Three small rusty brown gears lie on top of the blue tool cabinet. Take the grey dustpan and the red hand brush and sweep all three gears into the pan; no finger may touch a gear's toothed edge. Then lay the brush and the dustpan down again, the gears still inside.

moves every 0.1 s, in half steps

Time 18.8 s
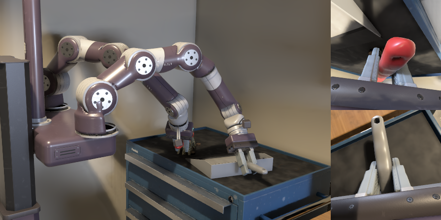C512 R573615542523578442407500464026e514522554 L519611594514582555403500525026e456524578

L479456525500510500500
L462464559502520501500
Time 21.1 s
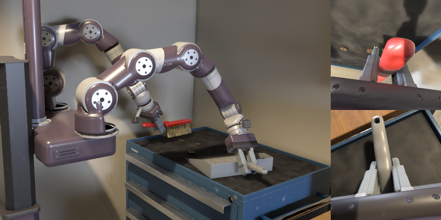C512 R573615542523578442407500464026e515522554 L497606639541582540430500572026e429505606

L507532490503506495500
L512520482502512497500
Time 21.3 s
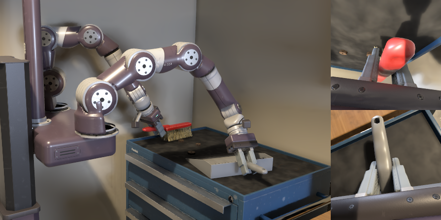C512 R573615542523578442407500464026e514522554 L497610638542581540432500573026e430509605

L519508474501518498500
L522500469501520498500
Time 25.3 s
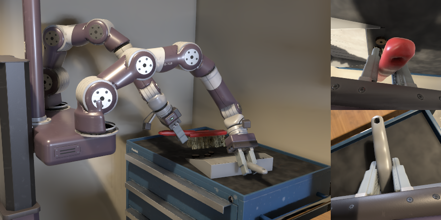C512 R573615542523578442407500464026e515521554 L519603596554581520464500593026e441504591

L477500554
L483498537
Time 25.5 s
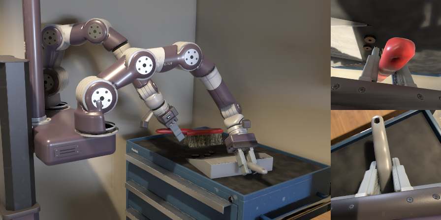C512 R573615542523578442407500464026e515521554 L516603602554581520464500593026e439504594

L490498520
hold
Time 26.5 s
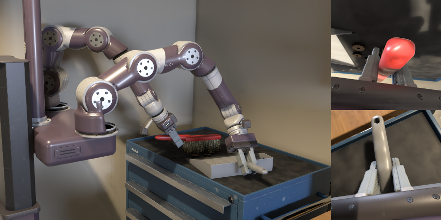C512 R573615542523578442407500464026e515521554 L516611607554582521464500593026e439511596

L507504467
L512496460
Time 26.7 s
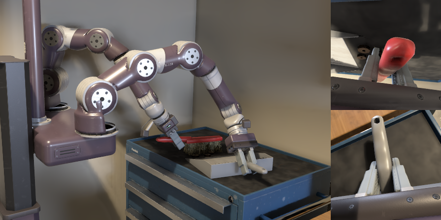C512 R573615542523578442407500464026e515521554 L517612603554581521464500593026e440512594

L512494463
L508486472
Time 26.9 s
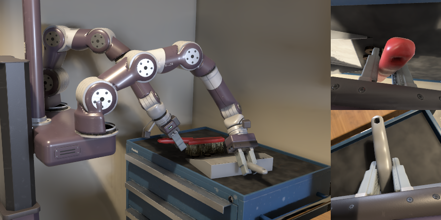C512 R573615542523578442407500464026e515521554 L519611599554581521463500593026e442512592

L504478483
L500474488
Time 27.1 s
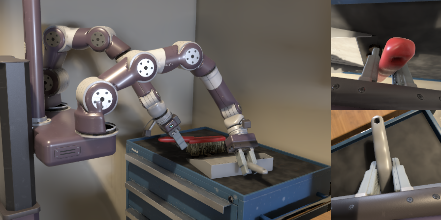C512 R573615542523578442407501464026e515521554 L520609597554581521464500593026e442510591

L504474486
L507482478
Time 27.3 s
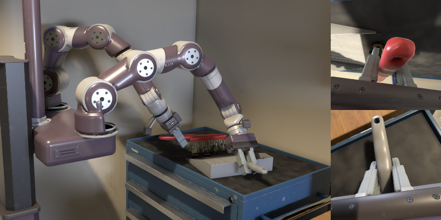C512 R573615542523578442407501464026e515521554 L520607596554581521464500593026e442508590

L508492472
L510498466
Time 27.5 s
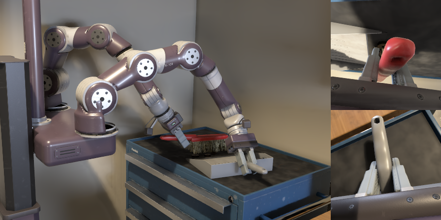C512 R573615542523578442407501464026e515521554 L521607593554581521464500593026e443508588

L511498464
L510496466
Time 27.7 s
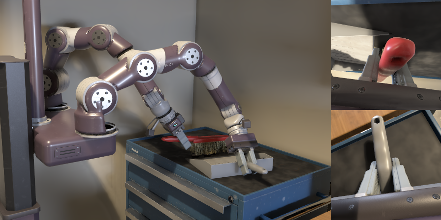C512 R573615542523578442407501464026e515521554 L523607589554581522463500593026e445509586

L506494473
L500480488
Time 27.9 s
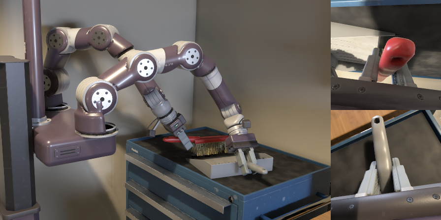C512 R573615542523578442407500464026e515521554 L524606586554581521464500593026e445509585

L495470508
L486474536
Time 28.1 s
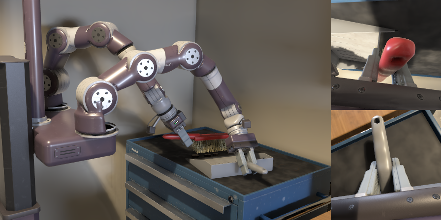C512 R573615542523578442407500464026e515521554 L523603588554581521464500593026e445506585

L475486560
Re503504502 L470496569e473498538
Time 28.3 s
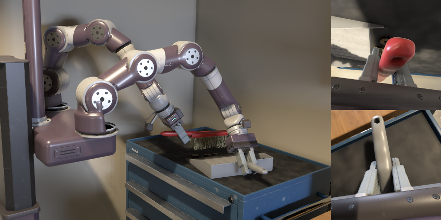C512 R573615542523578442407500464026e515521554 L521602595554581520464500593026e443505589

Re503502502 L470498569e474502536
L477500554e483502527
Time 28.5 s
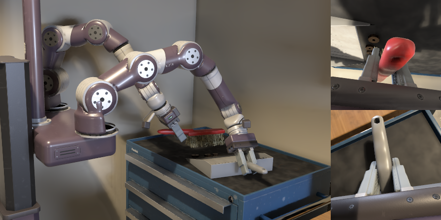C512 R573615542523578442407500464026e515521555 L518603602554581520464500593026e440505593

Re503502502 L483498537e488502518
L490498520
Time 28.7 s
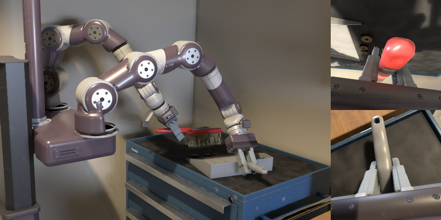C512 R573615542523578442407500464026e515521555 L517603605554581521464500593026e438505595

hold
hold
hold
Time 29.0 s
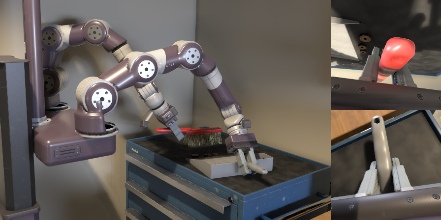C512 R573615542523578442407501464026e516520555 L516603605554581521464500593026e438505595

hold
L487510494
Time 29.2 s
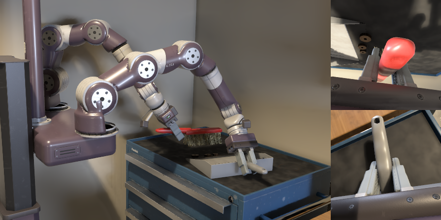C512 R573615542523578442407501464026e516520555 L516603605554581521464500593026e438505595

L481524485
L490532472
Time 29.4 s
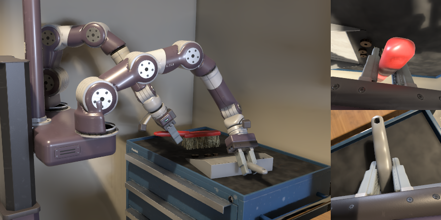C512 R573615542523578442407501464026e516520555 L514607603554581521464500593026e437507594

L507532459
L518520447501502498500
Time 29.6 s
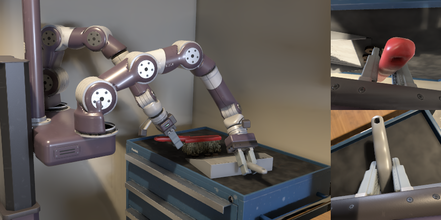C512 R573615542523578442407501464026e516521555 L516610598554582521464499593026e439510592

L521502438499504497500
L519492434499508497500
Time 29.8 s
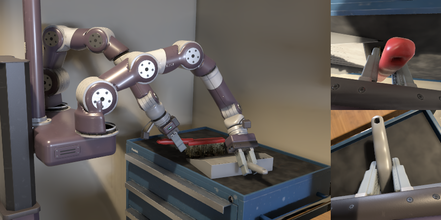C512 R573615542523578442407500464026e515520555 L519610591555581521465500594026e441511589

L518490435498512499500
L515494443500512500500
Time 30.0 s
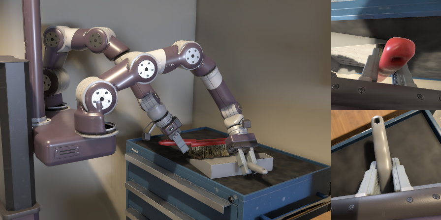C512 R573615541523578442407500464026e516520555 L521609585556581519469500595026e442511585

L512496453499510502500
L504488476
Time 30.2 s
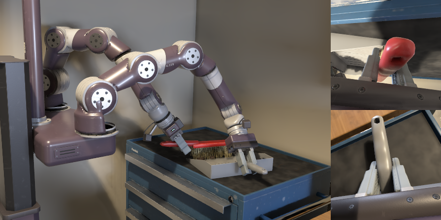C512 R573615541523578442407500464026e516521555 L522609580556581518471499596026e444511583

L496478500497502501500
L491468521498496499500
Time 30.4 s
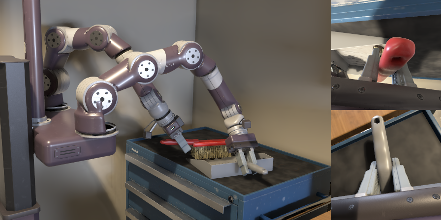C512 R573615542523578442407500464026e515520555 L522607581556581517471500596026e444509583

L488466533499494497500
L487474535501494498500
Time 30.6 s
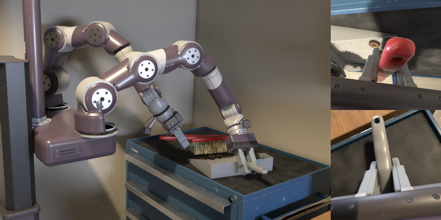C512 R573615542523578442407500464026e515520555 L521604585556581518469500595026e442506585

L489484528501494498500
L495490516
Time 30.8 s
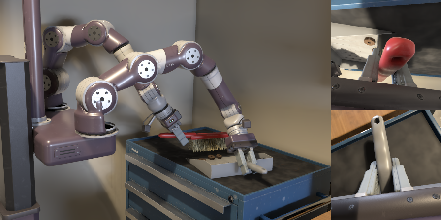C512 R573615542523578442407500464026e516520555 L520603587555581519467500594026e441505586

hold
L497496501
hold
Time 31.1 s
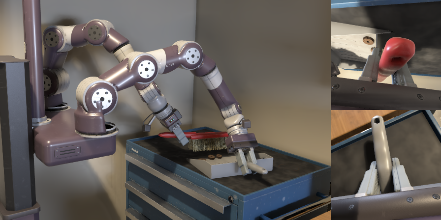C512 R573615542523578442407500464026e516520555 L520603588555581519467500594026e441505586

L497498501
L497512505
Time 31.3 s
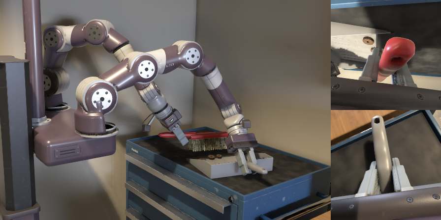C512 R573615542523578442407501464026e515520555 L520603588555581519467500594026e441505586

Re503502499 L495526511500498500500e505528503
L494534513e508530503
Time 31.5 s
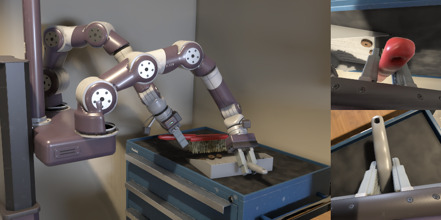C512 R573615542523578442407500464026e516520555 L520606589555582519467500594026e442507587

Re503502499 L495530508e506528502
L498516492e505520496
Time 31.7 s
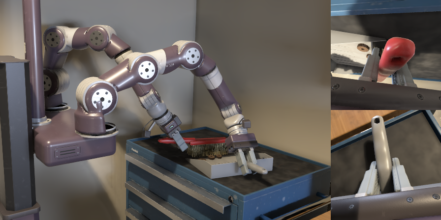C512 R573615542523578442407500464026e516520555 L520610590554582519466500594026e443510587

L506500476501504498500e507510490
L509494463501506498500e509506487
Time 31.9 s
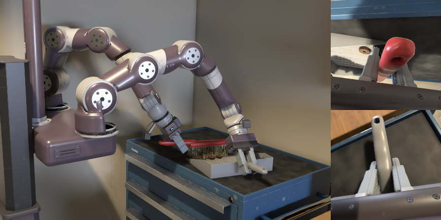C512 R573615542523578442407501464026e516520555 L520610587554582519467500594026e443511586

L509496460500508500500e509506487
L508498462498508499500e509508487
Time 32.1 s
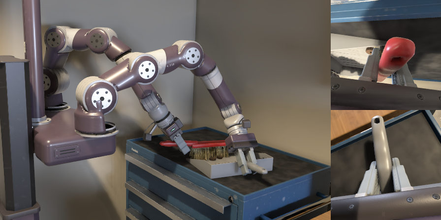C512 R573615542523578442407501464026e516520555 L522610583555581518469499595026e444512584

L508500465498506499500
L508500469
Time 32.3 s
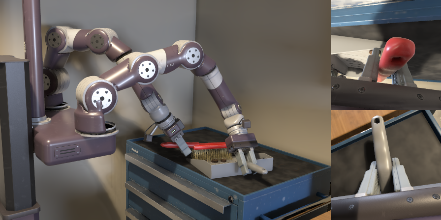C512 R573615542523578442407501464026e516520555 L523610580555582517472500596026e445512582

L507498471
L503496481
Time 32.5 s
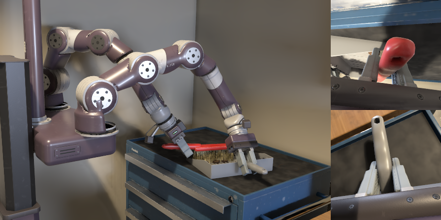C512 R573615542523578442407501464026e516520555 L524610576555582517471500596026e446513581

L501490491
L496476502
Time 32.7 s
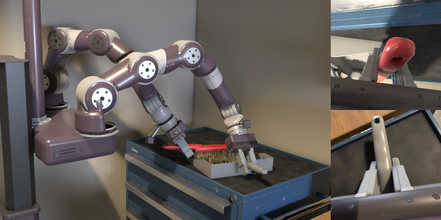C512 R573615542523578442407501464026e516520555 L524610575555582516472500596026e446512580

L494462513
L487460532501498498500
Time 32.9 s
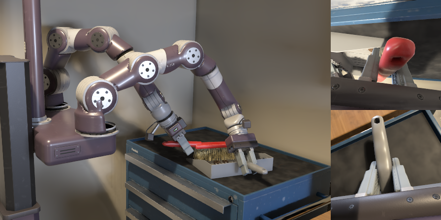C512 R573615542523578442407501464026e516520555 L524607576555582516472500596026e445510581

L481466547501494498500
L482478550
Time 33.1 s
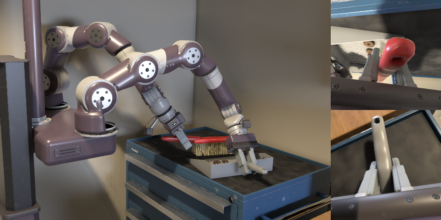C512 R573615542523578442407501464026e516520555 L522603581555582517470500595026e443506583

L486488541501494498500
L490494522
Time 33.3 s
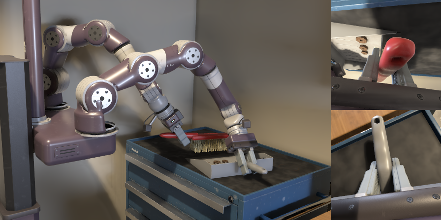C512 R573615542523578442407501464026e516520555 L521602585555582518469500595026e442505586

hold
L497496501
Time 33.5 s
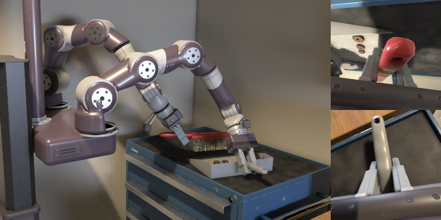C512 R573615542523578442407501464026e516520555 L521602586555582519468500595026e442505586

hold
L497496505
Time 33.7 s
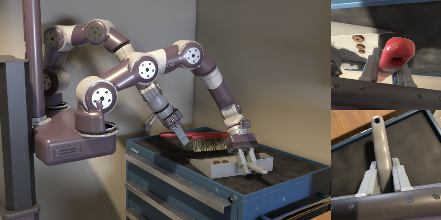C512 R573615542523578442407501464026e516520555 L521602586555582519468500595026e442505586

L494498520
R497498501 L492500542500498500500
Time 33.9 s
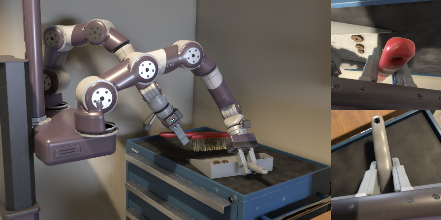C512 R573615542523578442407501464026e516520555 L520602588555582519468500595026e442505587

L489502569500496500500
L488506585501494498500
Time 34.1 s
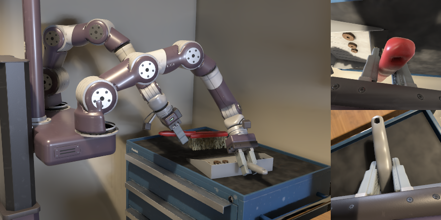C512 R573615542523578442407501464026e516520555 L520603594554582519467500594026e441504590

L487516582501494498500
L488526566501494498500
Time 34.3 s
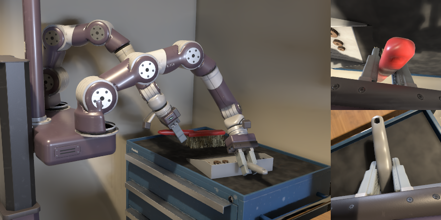C512 R573615542523578442407501464026e516520555 L519605604554582520465500594026e441505594

L492534538
Re501504503 L496534514e498540506
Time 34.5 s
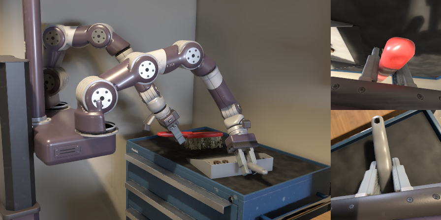C512 R573615542523578442407501464026e516520555 L518609608553582521464500593026e441509596

L497520501e497528501
Le497512501
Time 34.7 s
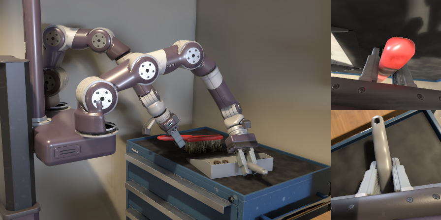C512 R573615542523578442407501464026e516520555 L518612609554582521464500593026e441512597

hold
hold
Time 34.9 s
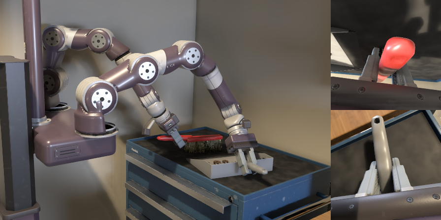C512 R573615542523578442407501464026e516520555 L518612608554582521464500593026e441512597

hold
hold
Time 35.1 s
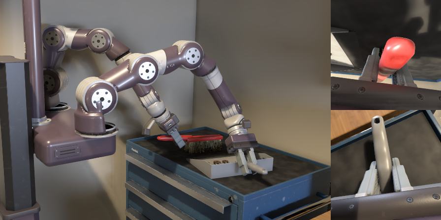C512 R573615542523578442407501464026e516520555 L518611608553582521464500593026e441512596

R496498500497500501520 L497498501500500500520
hold
